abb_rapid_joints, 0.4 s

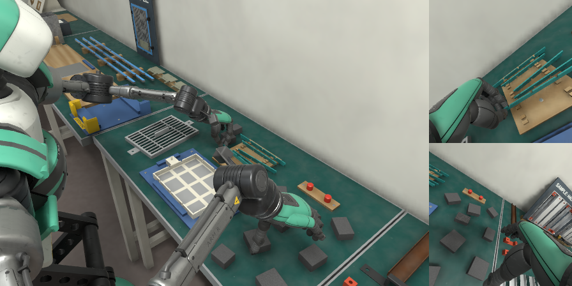R joints 91 84 -80 122 67 -63 42, 497 -316 142, 0 0 -100, 100 1 0, 96, tips 15 -12 123, 21 106 124, 4 106 125, -13 107 122, -28 104 102. L joints 63 40 -63 103 26 -82 68, 586 148 42, 7 1 -100, -97 -23 -7, 0, tips 15 -39 123, 23 -53 125, 6 -53 124, -9 -40 61, -20 -39 55. Torso joints 213. Base. Camera 215 -658 670, 32 75 -58, 92 -40 -2
T_ROB_R: MoveAbsJ [91.1,84.1,-79.9,121.8,66.5,-63.3,42.3], vmax, fine, tool0;
T_ROB_R: g_MoveTo 96.0;
T_ROB_R: Set_thumb [14.9,-12.0,123.1];
T_ROB_R: Set_index [21.1,105.6,124.2];
T_ROB_R: Set_middle [3.9,106.3,125.3];
T_ROB_R: Set_ring [-12.5,106.7,121.6];
T_ROB_R: Set_little [-28.2,104.4,102.2];
T_ROB_L: MoveAbsJ [62.9,39.9,-62.6,103.4,26.2,-82.0,68.4], vmax, fine, tool0;
T_ROB_L: g_MoveTo 0.0;
T_ROB_L: Set_thumb [15.5,-38.7,123.5];
T_ROB_L: Set_index [23.2,-52.8,125.2];
T_ROB_L: Set_middle [6.3,-53.0,124.1];
T_ROB_L: Set_ring [-9.5,-39.9,61.2];
T_ROB_L: Set_little [-20.5,-39.1,55.3];
Set_torso [213.2];
Set_base [0.0,0.0,0.0];

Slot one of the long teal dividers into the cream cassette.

T_ROB_R: MoveAbsJ [91.0,84.1,-80.0,121.8,66.5,-63.2,42.4], vmax, fine, tool0;
T_ROB_L: MoveAbsJ [62.5,44.7,-61.6,120.1,28.1,-92.1,74.7], vmax, fine, tool0;
T_ROB_L: Set_thumb [15.8,-46.1,121.2];
T_ROB_L: Set_index [22.2,-47.6,123.4];
T_ROB_L: Set_middle [6.2,-50.3,122.5];
T_ROB_L: Set_ring [-9.5,-40.4,57.9];
T_ROB_L: Set_little [-20.5,-39.2,52.5];
Set_base [0.0,-0.1,0.0];
